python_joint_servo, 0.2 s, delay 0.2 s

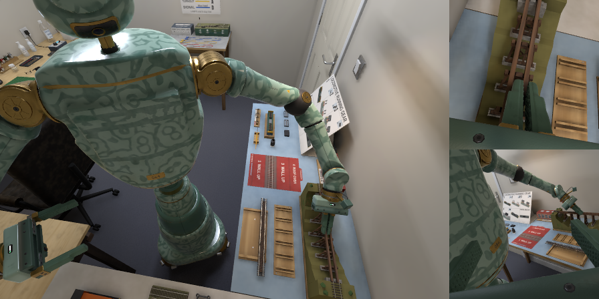R joints 24 51 -25 108 -68 94 -102, 322 -155 1258, -32 95 -7, 95 31 -5, 110. L joints 7 67 -39 63 -46 34 -96, 405 549 940, 63 -28 -72, -40 -92 0, 5. Torso joints 525. Base. Camera 580 147 1726, -63 14 -76, 25 97 -3
right.servo_j([0.413, 0.894, -0.444, 1.892, -1.195, 1.646, -1.782])
right.gripper.move(0.110)
left.servo_j([0.124, 1.177, -0.681, 1.107, -0.805, 0.591, -1.677])
left.gripper.move(0.005)
torso.move(0.525)
base.move(0.000, 0.000, 0.000)

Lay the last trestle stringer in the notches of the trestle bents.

left.servo_j([0.122, 1.166, -0.675, 1.093, -0.802, 0.597, -1.692])
left.gripper.move(0.000)
